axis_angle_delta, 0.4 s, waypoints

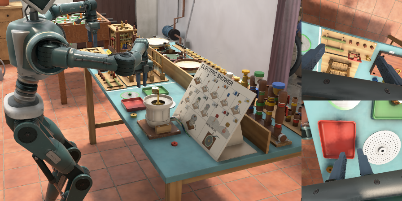R 503 -107 114, 0 0 -100, 98 19 0, 25. L 360 294 253, 0 0 -100, 0 100 0, 110. Base. Camera -124 -1718 791, 35 84 -41, 92 -39 0

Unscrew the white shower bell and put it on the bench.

right position: 1.0 -8.7 3.2; rotation: 0.00 0.00 -1.00 48.4
left position: 0.0 0.0 0.0
